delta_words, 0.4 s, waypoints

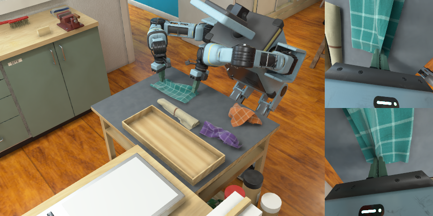R -60 1018 1574, 2 100 1, -70 1 -71, 3. L 117 1016 1437, -29 92 -25, 65 38 66, 2. Base. Camera 1890, -4 62 79, 100 6 0

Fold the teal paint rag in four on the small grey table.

R down 4 tipaway 0 open 2 L down 3 away 1 tipleft 1 open 2
